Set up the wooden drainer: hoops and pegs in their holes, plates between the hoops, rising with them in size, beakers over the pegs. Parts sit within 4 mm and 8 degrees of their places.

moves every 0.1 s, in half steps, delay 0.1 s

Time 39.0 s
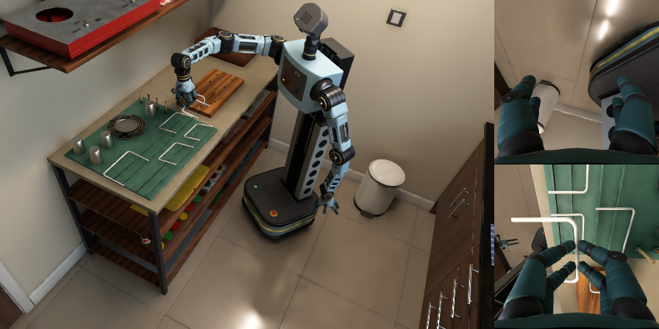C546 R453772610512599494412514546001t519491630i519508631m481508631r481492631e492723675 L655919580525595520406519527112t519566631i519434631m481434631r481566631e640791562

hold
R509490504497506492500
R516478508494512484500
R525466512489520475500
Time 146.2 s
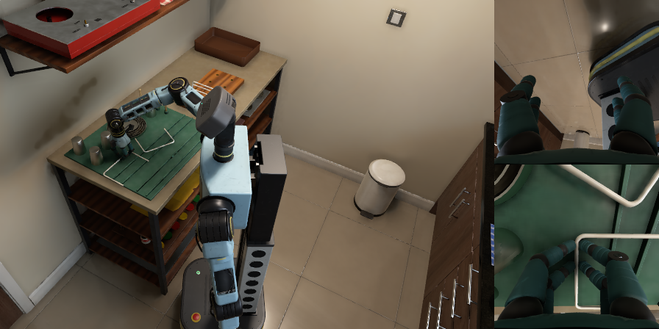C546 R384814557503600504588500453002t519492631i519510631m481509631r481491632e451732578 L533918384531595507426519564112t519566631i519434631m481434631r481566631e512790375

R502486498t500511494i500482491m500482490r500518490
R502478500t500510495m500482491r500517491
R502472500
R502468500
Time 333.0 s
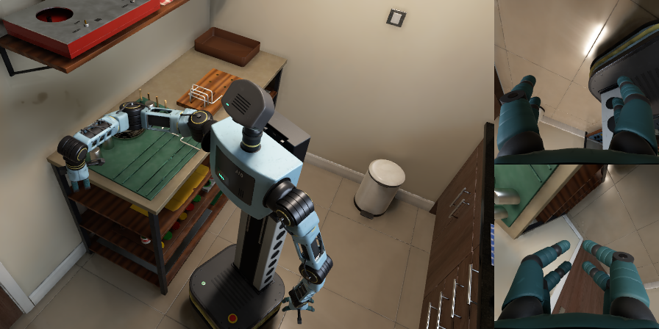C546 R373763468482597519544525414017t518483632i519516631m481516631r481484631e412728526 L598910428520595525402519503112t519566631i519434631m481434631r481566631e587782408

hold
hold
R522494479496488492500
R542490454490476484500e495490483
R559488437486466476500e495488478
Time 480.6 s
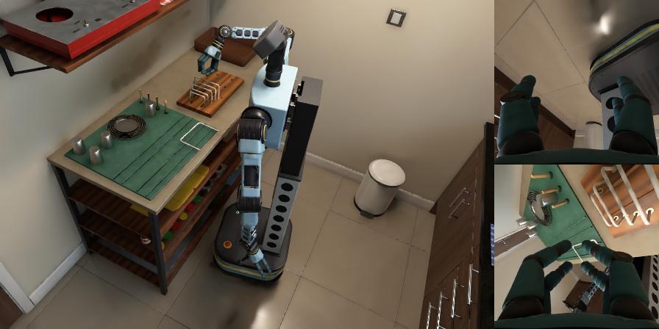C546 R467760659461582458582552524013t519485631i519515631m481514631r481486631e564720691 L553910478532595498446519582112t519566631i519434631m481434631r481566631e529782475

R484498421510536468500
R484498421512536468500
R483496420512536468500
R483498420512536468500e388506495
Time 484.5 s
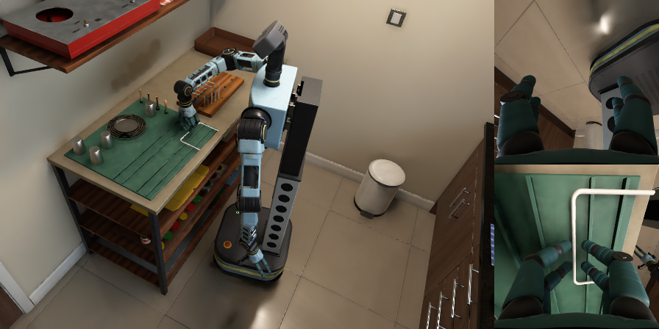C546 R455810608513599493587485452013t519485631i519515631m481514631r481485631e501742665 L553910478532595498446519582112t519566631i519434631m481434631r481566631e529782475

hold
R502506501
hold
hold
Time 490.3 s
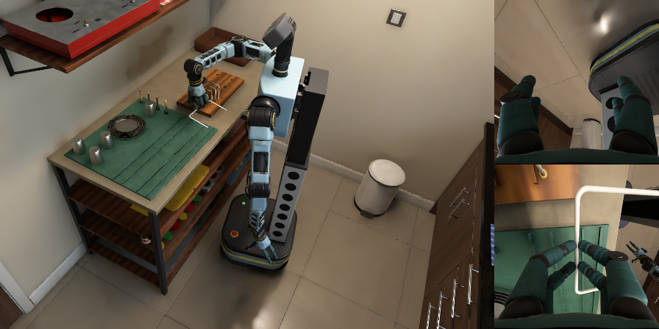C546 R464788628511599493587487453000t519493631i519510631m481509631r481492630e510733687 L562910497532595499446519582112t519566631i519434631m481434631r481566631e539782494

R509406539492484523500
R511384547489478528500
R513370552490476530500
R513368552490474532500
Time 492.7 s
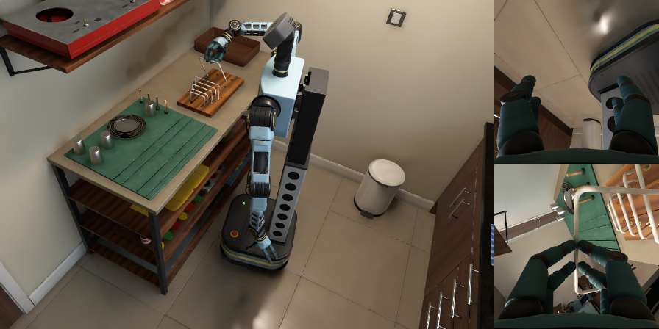C546 R473753684445542428546587516000t519492631i519509631m481508631r481492631e578719709 L562910497532595498446519582112t519566631i519434631m481434631r481566631e539782494

R506548559489472541500
R506564557488472539500
R508574556488472539500
R507578552490472538500
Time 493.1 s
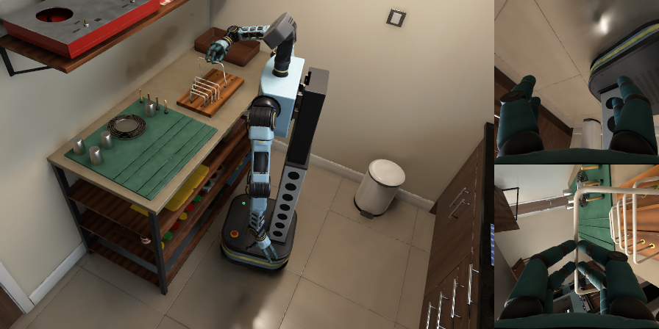C546 R474762693450527418526595516000t519492631i519509631m481508631r481492631e570724710 L562910497532595498446519582112t519566631i519434631m481434631r481566631e539782494

R503576541491476534500
R498572523493480525500
R494566502496488516500
R491560484e457526494
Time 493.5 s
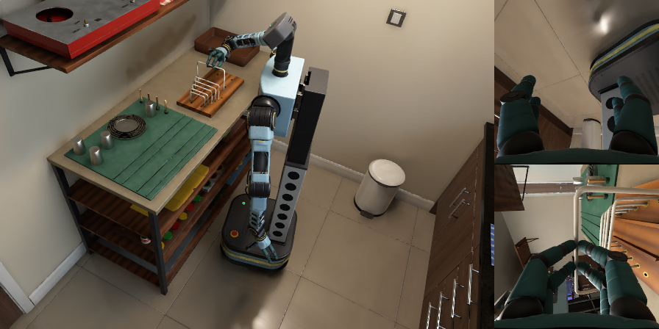C546 R474775698457515411508599513000t519492631i519509631m481508631r481492631e557732710 L562910498532595498446519582112t519566631i519434631m481434631r481566631e539782494

R493544477
R494528481
R497514488
hold
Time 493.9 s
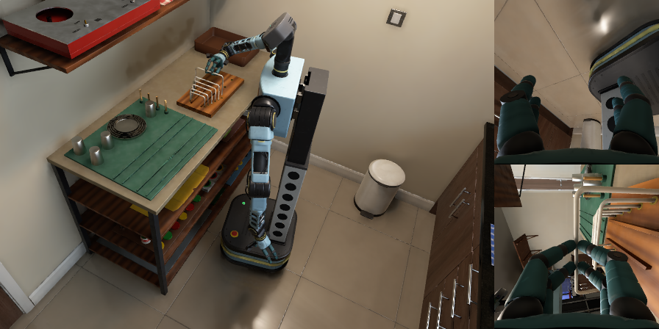C546 R473780695457515411507599513000t519492631i519509631m481508631r481492631e553734709 L562910498532595498446519582112t519566631i519434631m481434631r481566631e539782494

R501502498
hold
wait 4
R501498496
hold
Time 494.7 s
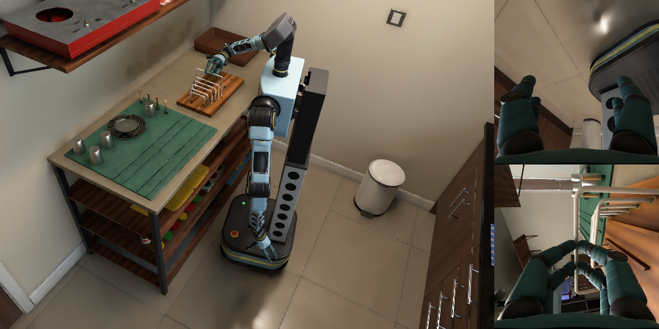C546 R473780695457515411507599513000t519492631i519509631m481508631r481492631e553734709 L562910498532595498446519582112t519566631i519434631m481434631r481566631e539782494

hold
hold
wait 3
R501498498502500499500
R501498498504500499500
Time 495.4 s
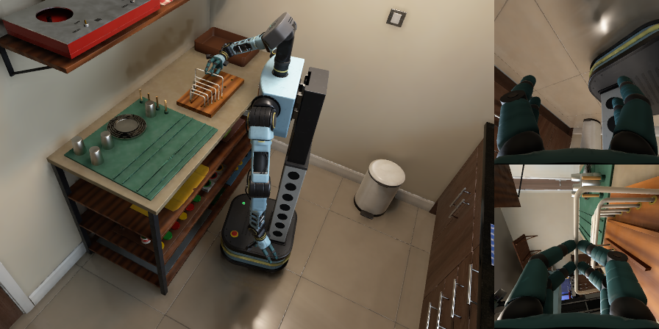C546 R473780695457516411508599514000t519492631i519509631m481508631r481492631e554734710 L562910498532595498446519582112t519566631i519434631m481434631r481566631e539782494

R500498500505500496500
R500500500505500496500
R499500498505498496500
R501500498505498496500
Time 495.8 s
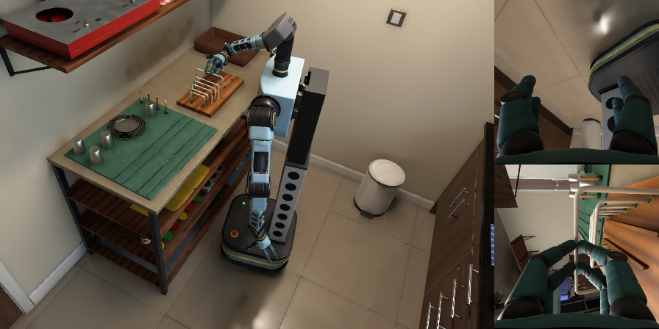C546 R473781695458519411510598517000t519492631i519509631m481508631r481492631e554733710 L562910498532595498446519582112t519566631i519434631m481434631r481566631e539782494

hold
hold
hold
hold
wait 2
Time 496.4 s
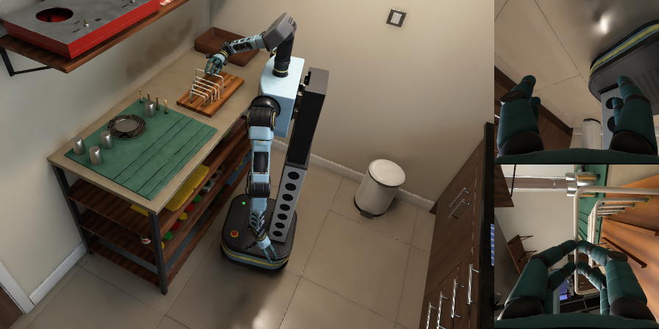C546 R473781695458520412510598518000t519492631i519509631m481508631r481492631e554733710 L562910498532595498446519582112t519566631i519434631m481434631r481566631e539782494

hold
R501502498
R501504498
R501506498
hold
R500502500
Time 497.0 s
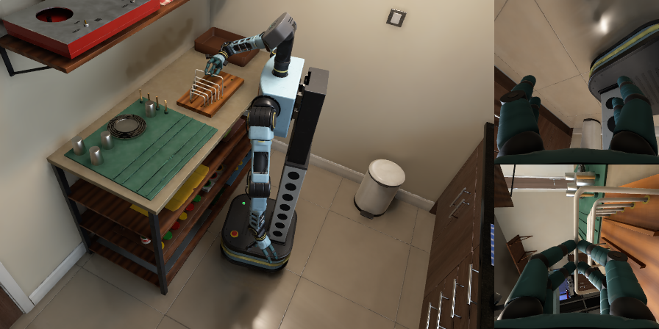C546 R473782695458520412510598518000t519492631i519509631m481508631r481492631e553733710 L562910498532595498446519582112t519566631i519434631m481434631r481566631e539782494

hold
R501502498
hold
hold
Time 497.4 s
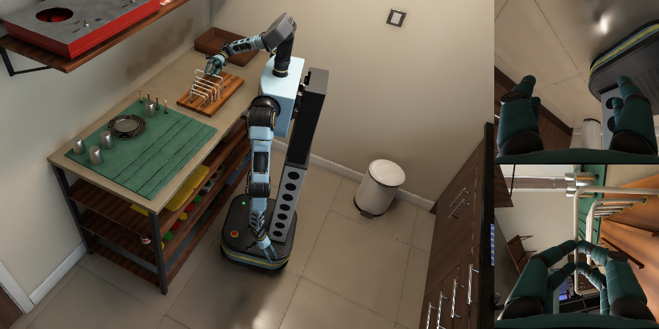C546 R473782695458520412510598518000t519492631i519509631m481508631r481492631e553734709 L562910498532595498446519582112t519566631i519434631m481434631r481566631e539782494

R501500498
hold
R499500498
R501500496
R501500496
R501500496
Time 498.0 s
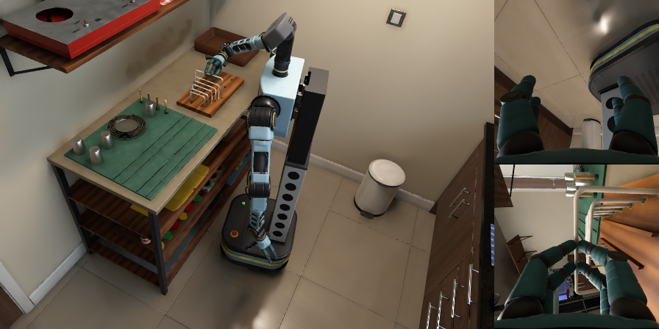C546 R472783695458520412510598518000t519492631i519509631m481508631r481492631e553734709 L562910498532595498446519582112t519566631i519434631m481434631r481566631e539782494

R501500498
R501502498
hold
R501502498502502501500
hold
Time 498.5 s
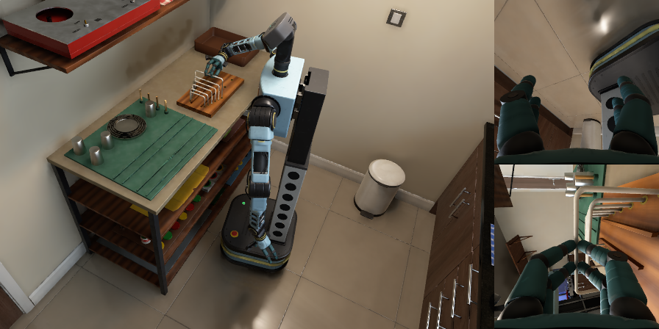C546 R472783695458521412510598518000t519492631i519509631m481508631r481492631e553734709 L562910498532595498446519582112t519566631i519434631m481434631r481566631e539782494

R501500498
hold
R499500498
hold
R501500498
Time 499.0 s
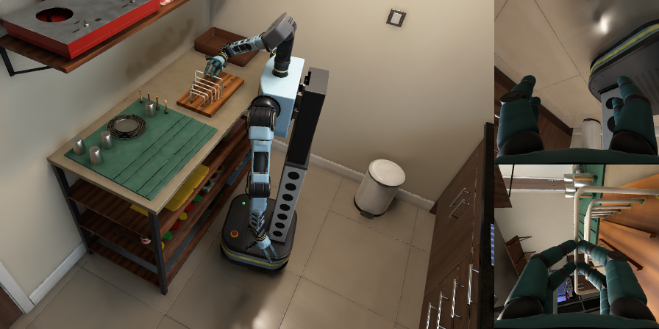C546 R472784695457521412510598518000t519493631i519509631m481508631r481492631e553734709 L562910498532595498446519582112t519566631i519434631m481434631r481566631e539782494

R502500499i500481490m500483491
R502500499
hold
R501500498
R501502498
hold
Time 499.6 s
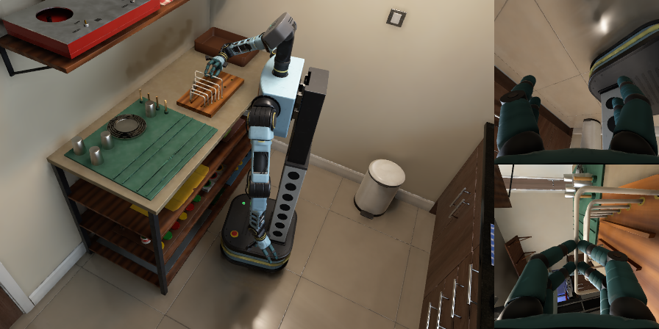C546 R472784695457521412510598518000t519493631i519509631m481508631r481492631e553734709 L562910498532595498446519582112t519566631i519434631m481434631r481566631e539782494

hold
hold
R501502498
R503506497
R503510497501500502500
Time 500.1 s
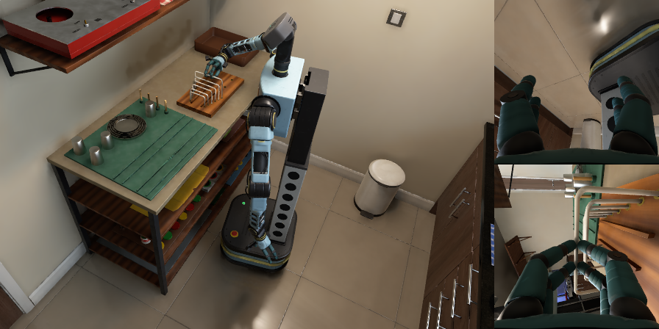C546 R472784695457521412510598518000t519492631i519509631m481508630r481491631e553734709 L562910497532595498446519582112t519566631i519434631m481434631r481566631e539782494

R502498499
Ri500482490m500485493
hold
Rr500518491
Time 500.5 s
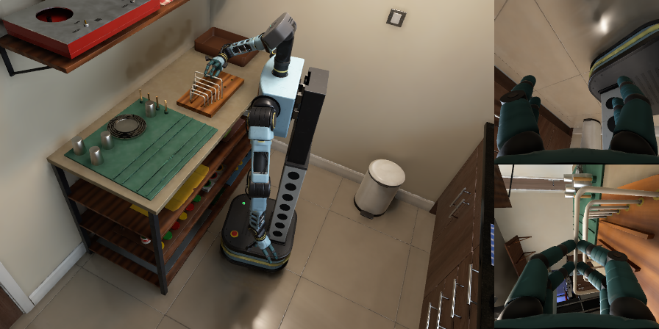C546 R472784695457521412510598518000t519492631i519508631m481507630r481490631e553734709 L562910498532595498446519582112t519566631i519434631m481434631r481566631e539782494

hold
hold
R501496498
R501494498
hold
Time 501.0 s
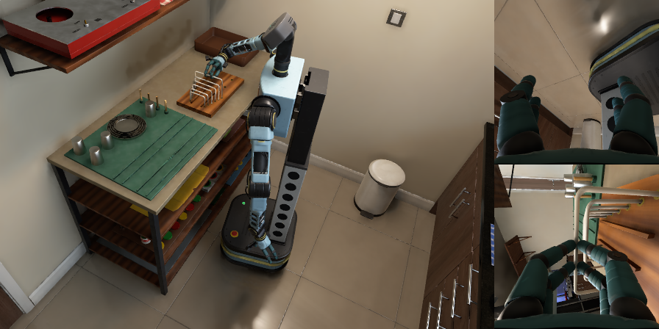C546 R472784695457521412510598518000t519492631i519509631m481508631r481491631e553734709 L562910497532595498446519582112t519566631i519434631m481434631r481566631e539782494

hold
R501498498501502502500
hold
R501498498
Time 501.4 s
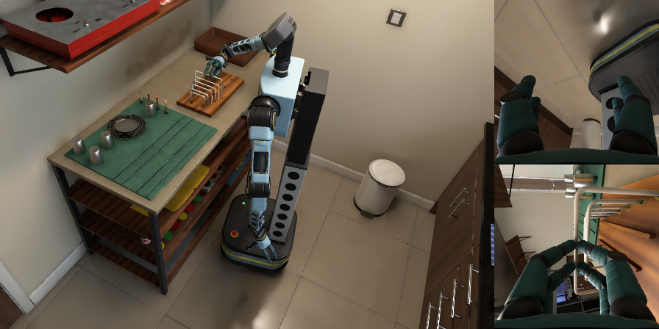C546 R472784694456521412509598519000t519492631i519509631m481508631r481491631e554734709 L562910497532595498446519582112t519566631i519434631m481434631r481566631e539782494

hold
R501498498
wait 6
R501498498502502499500
R501500498
hold
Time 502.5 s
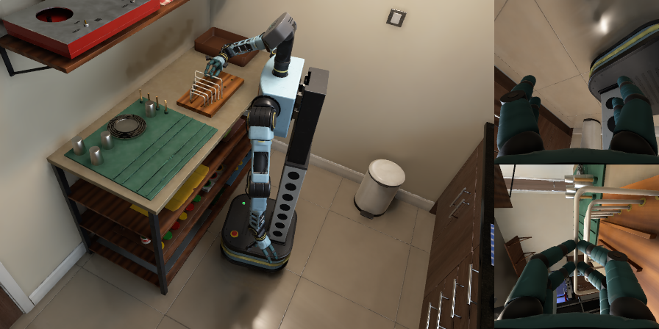C546 R472784694456521413509598519000t519492631i519509631m481508631r481491631e554734710 L562910498532595498446519582112t519566631i519434631m481434631r481566631e539782494

hold
R501500498
hold
R501500498
hold
R501500498
R502502499
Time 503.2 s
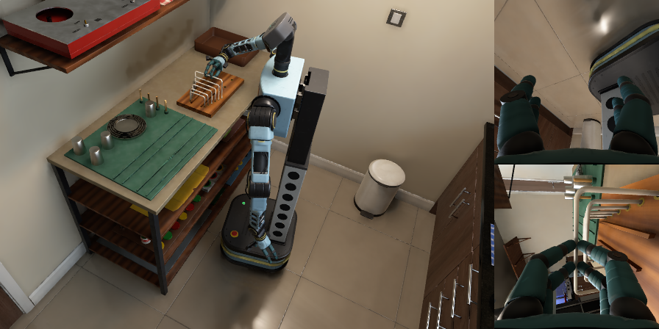C546 R472784694455521413510598519000t519492631i519508631m481508631r481491631e554734710 L562910498532595498446519582112t519566631i519434631m481434631r481566631e539782494

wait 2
R501500498
hold
R501500498
hold
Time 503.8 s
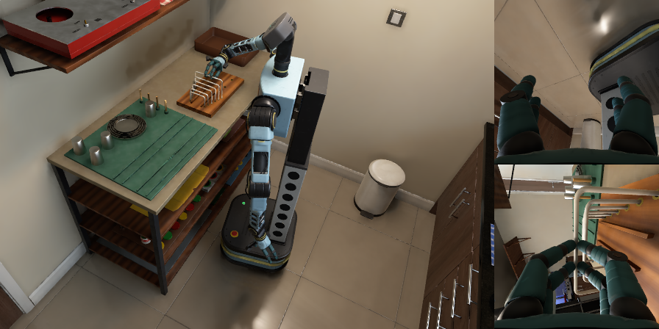C546 R472785694456521413510598519000t519492631i519508630m481508631r481491631e554734710 L562910497532595498446519582112t519566631i519434631m481434631r481566631e539782494

R502502499501500502500
R504504499
R503506497501500504500
R503506497t499511494i500483491r500517492
R503506497
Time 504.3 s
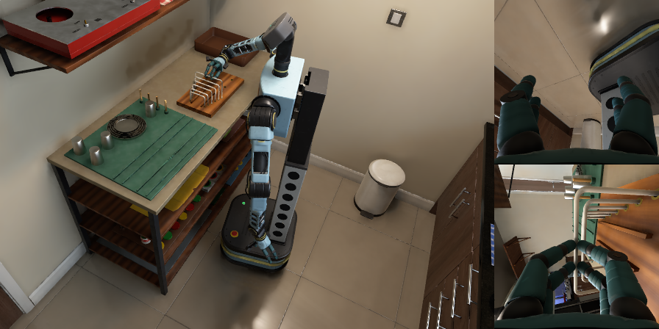C546 R473786694455521413508598519000t519492631i519508630m481508631r481491631e554734709 L562910497532595498446519582112t519566631i519434631m481434631r481566631e539782494

R503506497502500501500
R503506497
R503506497503500503500
R504504499
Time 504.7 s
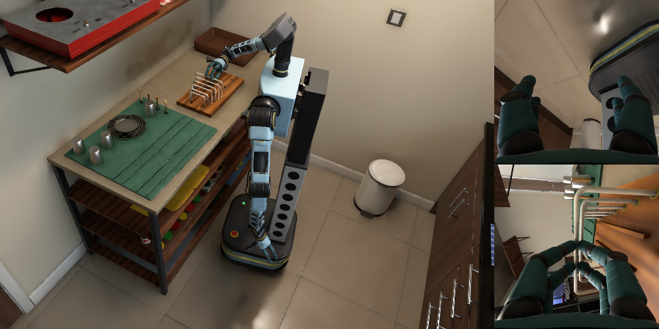C546 R473787694455521413507598520000t518492631i519509631m481508631r481491631e554735709 L562910498532595498446519582112t519566631i519434631m481434631r481566631e539782494

R504504499
hold
hold
hold
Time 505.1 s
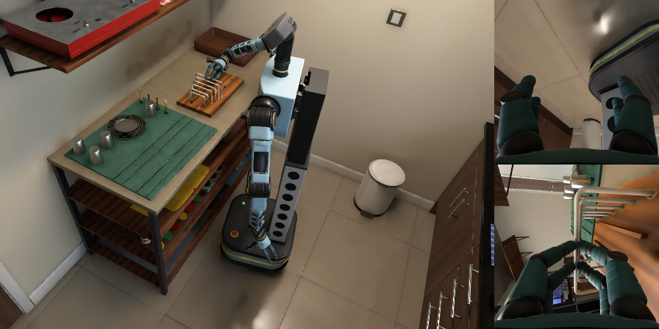C546 R473788694455521413506598521000t518492631i519509631m481508631r481491631e554735709 L562910498532595498446519582112t519566631i519434631m481434631r481566631e539782494

R501498498
hold
Rt500508497i500486493m500488494r500513494
Rt500503499i500495498m500496498r500504498
Rt500499500i500501500m500501500r500499500
Rt500497500i500503500m500503500r500497500
Rt500495500i500505500m500504500r500495500
Rt500488500i500512500m500512500r500488500
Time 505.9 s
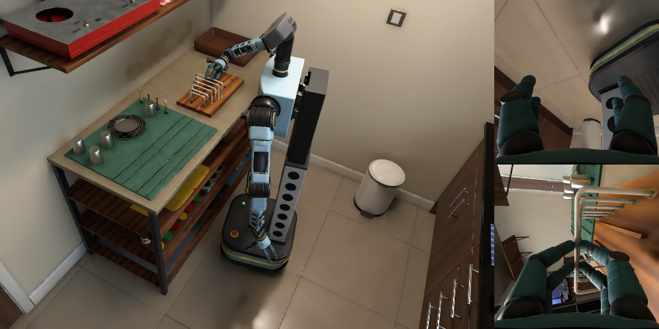C546 R473788694455522413506598521007t518489631i519512631m481511631r481488631e554735709 L562910498532595498446519582112t519566631i519434631m481434631r481566631e539782494

Rt500490500i500510500m500510500r500491500
Ri500506500
hold
Rm500501500
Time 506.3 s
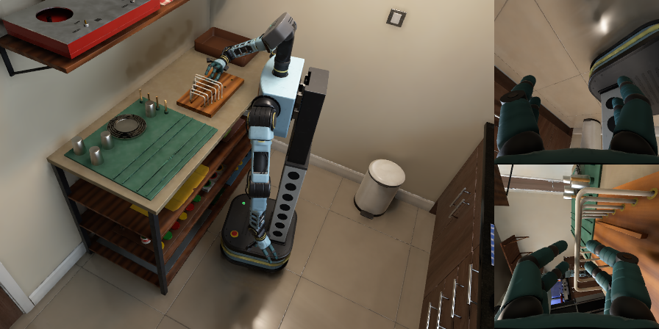C546 R473788694455522413506598521026t518479631i519521631m481521631r481479631e554735709 L562910498532595498446519582112t519566631i519434631m481434631r481566631e539782494

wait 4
R502498501
R509498516
R518496534
R524484547504500499500
R525466551511500495500
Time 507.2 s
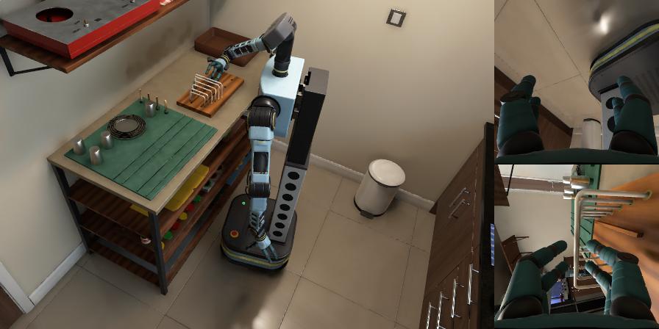C546 R475788697455522414506598521026t518479631i519521631m481521631r481479631e554735709 L562910497532595498446519582112t519566631i519434631m481434631r481566631e539782494

R520432542522500490500
R513406523533498484500
R495406497541498482500
R475426470544498481500
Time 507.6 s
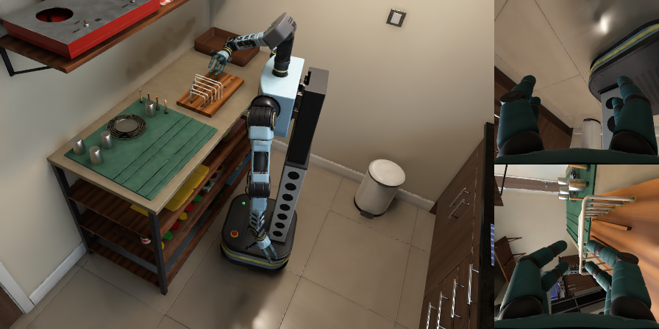C546 R478777704457536417513593533026t518479631i519521631m481521631r481479631e562727711 L562910498532595498446519582112t519566631i519434631m481434631r481566631e539782494

R450458442544498481500
R432486422545496483500
R422502408545496483500
R416510401545494483500
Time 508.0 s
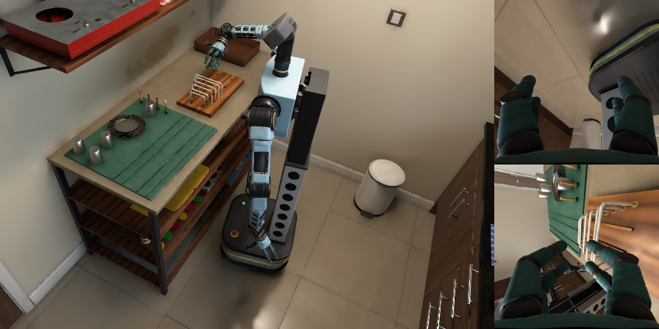C546 R470771695464560428522580556026t518479631i519521631m481521631r481479631e560725711 L562910497532595498446519582112t519566631i519434631m481434631r481566631e539782494

R415512399547496482500e412494492
R417514399547496482500e397490482
R417514399547496482500e386484472
R416514397547494482500
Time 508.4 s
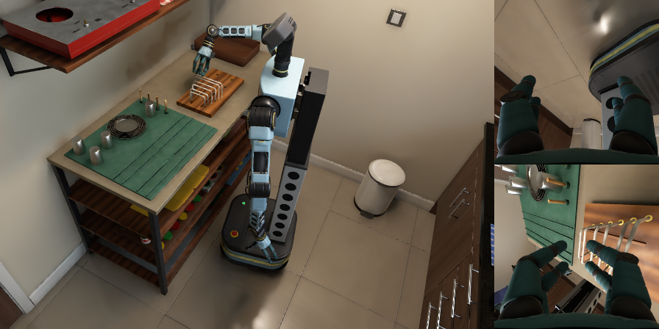C546 R454775677476582448528557577026t518479631i519521631m481521631r481479631e543724709 L562910497532595498446519582112t519566631i519434631m481434631r481566631e539782494

R416514397547496482500
R416514397547496482500
R419516398545496483500
R419516398545494483500
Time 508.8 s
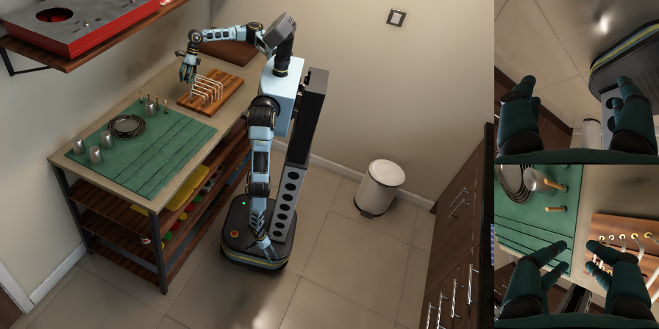C546 R441777663486594468531535589026t518479631i519521631m481521631r481479631e520721698 L562910497532595498446519582112t519566631i519434631m481434631r481566631e539782495

R419518400547494482500
R424520403545496483500
R443532423536498488500
R462544446524498491500
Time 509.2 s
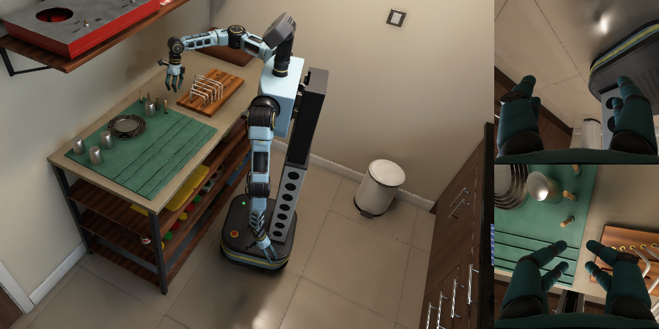C546 R426782646498600494530506595026t518479631i519521631m481521631r481479631e500720674 L562910497532595499446519582112t519566631i519434631m481434631r481566631e539782495

R482550472
R495548491
R502532499
hold
